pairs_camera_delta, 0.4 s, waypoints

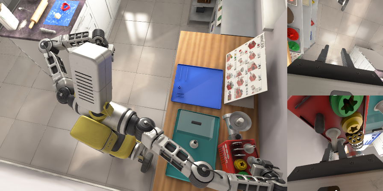R 552 318 901, 20 -17 96, -97 -17 18, 17. L -223 -232 1180, 9 42 90, -98 -12 15, 40. Base. Camera 2076, -9 -42 -90

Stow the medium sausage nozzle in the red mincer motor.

R: position x=+0 y=+1 z=+1 grip=+12 | L: position x=+0 y=+0 z=+0 | base forward=+0 left=+0 turn_left=+0.0
